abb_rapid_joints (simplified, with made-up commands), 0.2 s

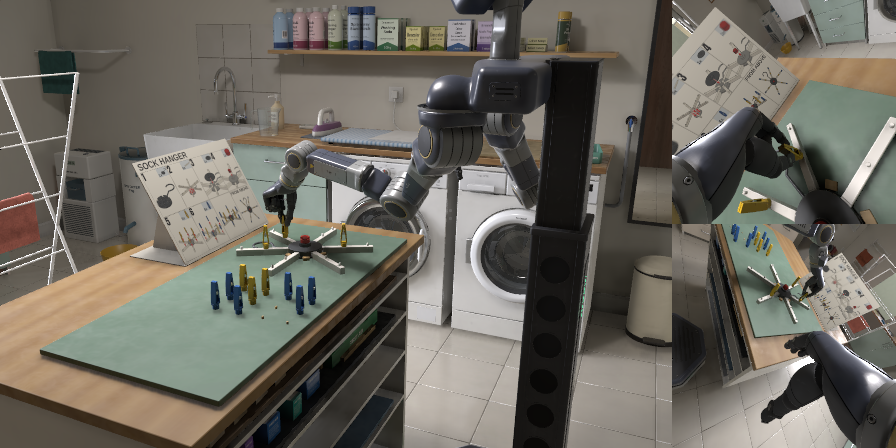R joints 106 43 -50 111 86 -116 -53, 270 -402 173, 0 0 -100, 71 71 0, 96, tips 15 -12 123, 21 106 124, 4 106 125, -13 107 122, -28 104 102. L joints -47 57 47 56 -26 -63 -19, 629 -85 83, 2 -3 -100, -90 44 -3, 3, tips 15 -34 124, 16 -58 126, 6 -45 63, -10 -43 56, -22 -42 51. Torso joints 614. Base. Camera -249 1390 603, 42 -86 -30, -90 -43 -1
T_ROB_R: MoveAbsJ [106.4,43.2,-49.9,111.3,85.9,-115.6,-52.8], v10, fine, tool0;
T_ROB_R: g_MoveTo 96.0;
T_ROB_R: Set_thumb [14.9,-12.0,123.1];
T_ROB_R: Set_index [21.1,105.7,124.2];
T_ROB_R: Set_middle [4.0,106.3,125.3];
T_ROB_R: Set_ring [-12.5,106.7,121.6];
T_ROB_R: Set_little [-28.1,104.4,102.2];
T_ROB_L: MoveAbsJ [-47.1,57.5,47.3,55.6,-26.1,-62.9,-19.0], v10, fine, tool0;
T_ROB_L: g_MoveTo 3.1;
T_ROB_L: Set_thumb [15.2,-33.5,124.1];
T_ROB_L: Set_index [15.7,-58.2,125.6];
T_ROB_L: Set_middle [6.2,-45.1,63.0];
T_ROB_L: Set_ring [-9.8,-43.3,56.0];
T_ROB_L: Set_little [-21.9,-42.0,50.8];
Set_torso [614.1];
Set_base [0.0,0.0,0.0];

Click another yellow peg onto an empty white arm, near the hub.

T_ROB_L: MoveAbsJ [-47.1,57.6,47.2,55.7,-26.3,-63.4,-18.9], v10, fine, tool0;
T_ROB_L: g_MoveTo 4.4;
T_ROB_L: Set_thumb [15.3,-32.0,124.1];
T_ROB_L: Set_index [15.8,-59.5,125.6];
T_ROB_L: Set_middle [6.2,-45.0,62.8];
T_ROB_L: Set_ring [-10.0,-42.8,56.5];
T_ROB_L: Set_little [-21.5,-42.1,50.7];
Set_base [0.0,0.2,0.0];
